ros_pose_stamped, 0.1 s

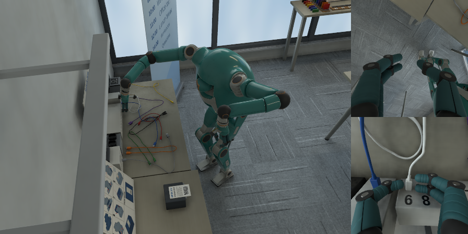R 582 -397 781, 18 -10 -98, 37 93 -2, 20, tips 0 -19 129, 12 18 130, -12 18 130. L 361 405 986, 1 -6 -100, 1 -100 6, 30, tips 0 24 145, 12 -23 146, -12 -23 146. Base. Camera 1191 1276 2312, -39 -62 -69, -82 57 -5
right_pose: {position: {x: 0.5822, y: -0.3970, z: 0.7812}, orientation: {x: 0.188, y: 0.977, z: -0.030, w: 0.098}}
right_gripper: {position: 0.0199}
right_thumb: {thumb_x: 0.0000, thumb_y: -0.0192, thumb_z: 0.1294}
right_index: {index_x: 0.0115, index_y: 0.0179, index_z: 0.1303}
right_middle: {middle_x: -0.0115, middle_y: 0.0178, middle_z: 0.1301}
left_pose: {position: {x: 0.3611, y: 0.4047, z: 0.9860}, orientation: {x: 1.000, y: 0.003, z: 0.005, w: 0.029}}
left_gripper: {position: 0.0301}
left_thumb: {thumb_x: 0.0000, thumb_y: 0.0243, thumb_z: 0.1454}
left_index: {index_x: 0.0115, index_y: -0.0229, index_z: 0.1465}
left_middle: {middle_x: -0.0115, middle_y: -0.0229, middle_z: 0.1464}
base: {forward: 0.0000, left: 0.0000, turn_left: 0.000}

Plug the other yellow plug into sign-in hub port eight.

right_pose: {position: {x: 0.5760, y: -0.3940, z: 0.7927}, orientation: {x: 0.188, y: 0.977, z: -0.029, w: 0.097}}
right_gripper: {position: 0.0216}
right_thumb: {thumb_x: 0.0000, thumb_y: -0.0191, thumb_z: 0.1294}
right_index: {index_x: 0.0115, index_y: 0.0182, index_z: 0.1301}
right_middle: {middle_x: -0.0115, middle_y: 0.0194, middle_z: 0.1301}
left_pose: {position: {x: 0.3612, y: 0.4047, z: 0.9862}, orientation: {x: 1.000, y: 0.003, z: 0.004, w: 0.029}}
left_gripper: {position: 0.0300}
left_thumb: {thumb_x: 0.0000, thumb_y: 0.0241, thumb_z: 0.1453}
left_index: {index_x: 0.0115, index_y: -0.0229, index_z: 0.1464}
left_middle: {middle_x: -0.0115, middle_y: -0.0236, middle_z: 0.1462}
base: {forward: 0.0001, left: -0.0001, turn_left: 0.000}
